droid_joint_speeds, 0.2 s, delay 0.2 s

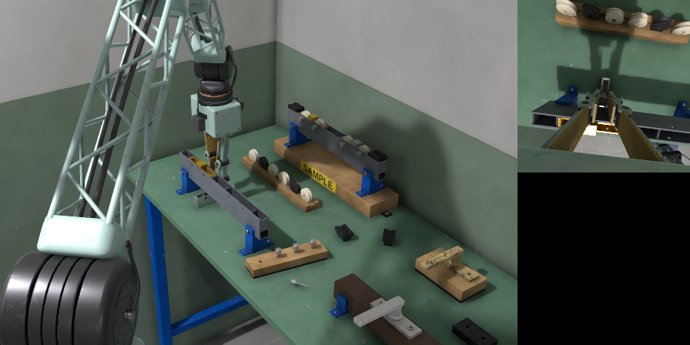R joints -36 57 83 0 41 48, 768 527 57, 0 0 -100, -22 -98 0, 19. Torso joints 195. Base. Camera -284 -630 991, 62 60 -50, 69 -72 0

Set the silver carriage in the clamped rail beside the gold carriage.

[0.03, 0.01, -0.04, 0.00, 0.03, -0.03, 0.93, 0.000, 0.000, 0.000, 0.00]
